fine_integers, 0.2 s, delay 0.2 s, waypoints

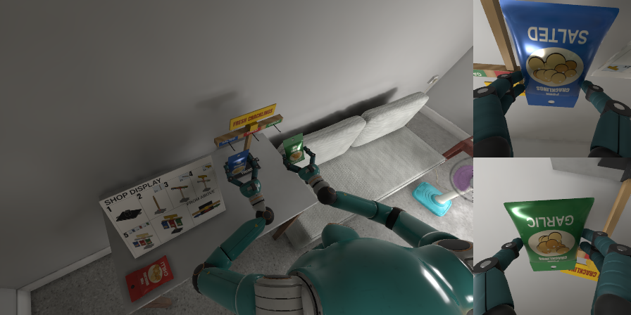R 561 -44 210, 97 21 -10, -22 94 -24, 90, tips 0 -55 146, 12 52 146, -12 53 147. L 517 232 237, 91 32 25, -33 94 0, 90, tips 0 55 146, 12 -51 146, -12 -52 147. Base. Camera 43 382 968, 56 -16 -81, -16 -98 9
56149,-4441,20989,-3735,16272,-250,8990,0,-5461,14581,1151,5172,14611,-1152,5306,14665,51727,23231,23653,-2197,13036,2913,8990,0,5523,14562,1152,-5113,14626,-1151,-5241,14676,0,0,0

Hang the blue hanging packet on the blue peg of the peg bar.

56735,-3167,21116,-2598,15271,572,7505,0,-4040,14593,1151,4028,14637,-1151,4080,14687,52587,23561,23861,-2271,12950,2997,7545,0,4190,14618,1152,-4212,14633,-1152,-3948,14697,-9,-9,-3
